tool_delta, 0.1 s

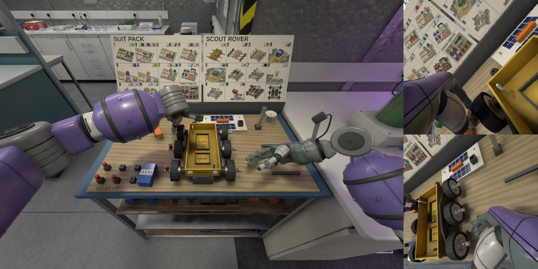R 164 377 256, -90 32 -30, 2 70 71, 76, tips 15 1 124, 24 92 125, 6 92 126, -10 41 66. L -112 398 442, -27 96 3, -1 3 -100, 0, tips 14 -36 124, 17 -57 126, 7 -45 63, -10 -43 56. Base. Head 0 45. Camera 1323, 0 70 71, 100 0 0

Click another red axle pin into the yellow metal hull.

R500500500500500500501t500500500i500500500m500500500r500500500 L502501510500500500499t506473488i504529486m500500500r500500499 B500500500
